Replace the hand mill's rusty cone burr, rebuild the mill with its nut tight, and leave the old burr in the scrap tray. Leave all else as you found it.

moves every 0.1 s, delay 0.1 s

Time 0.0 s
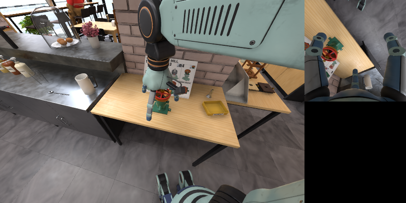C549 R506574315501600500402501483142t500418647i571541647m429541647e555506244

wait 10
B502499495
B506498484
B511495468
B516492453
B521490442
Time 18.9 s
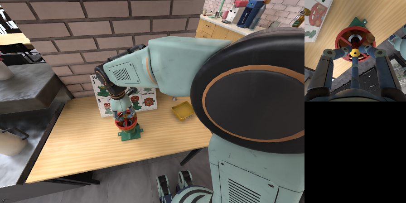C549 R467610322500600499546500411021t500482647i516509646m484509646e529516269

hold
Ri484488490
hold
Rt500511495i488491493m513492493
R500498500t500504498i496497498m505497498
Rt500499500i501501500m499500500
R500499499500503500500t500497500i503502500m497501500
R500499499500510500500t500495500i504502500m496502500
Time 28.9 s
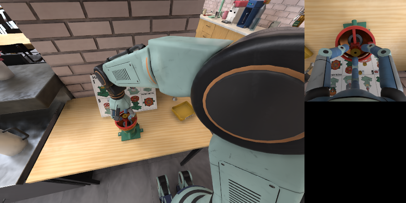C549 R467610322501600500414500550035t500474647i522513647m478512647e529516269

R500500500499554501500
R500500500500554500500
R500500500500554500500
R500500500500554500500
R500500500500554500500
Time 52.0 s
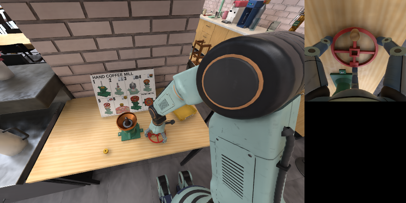C549 R509655318500600499468499405114t500433647i555531647m443531647e535519279

R500491499t500491500i510506500m492505500
R500479500t500492499i510506500m492506500
R500466500t500496499i506504500m496504500
R500456500t500501500i501501500
R500451500
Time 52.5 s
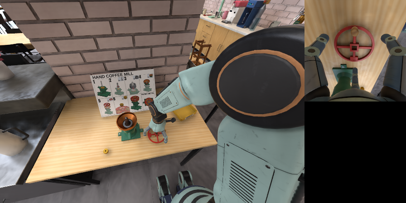C549 R509644318500600500468500405136t500424647i566538647m435538647e540513269

R499451499t500501500
R495450500
R490450501
R481455502
R471462502
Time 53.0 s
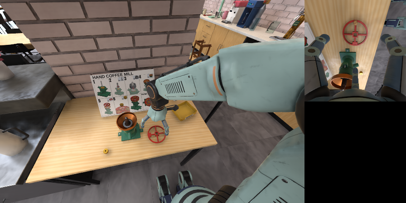C549 R507620318500600501468500405134t500425647i565538647m435538647e547509257

R461473504
R454484505
R449493505
R450499505499501500500
R452506505
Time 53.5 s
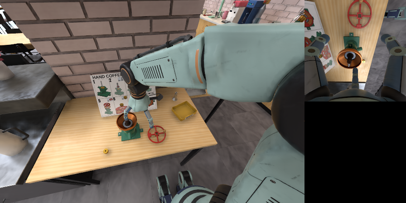C549 R486607320501600500468500405134t500425647i565538647m435538647e541511261

R455513505
R470523503
R487530501
R496527500
R499518501
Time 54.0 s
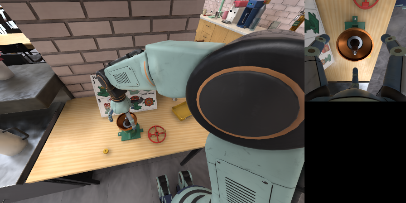C549 R467617322501600499467500405134t500425647i565538647m435538647e526518272

R500510500
hold
hold
hold
R500501501t500505500i496498500m504497500
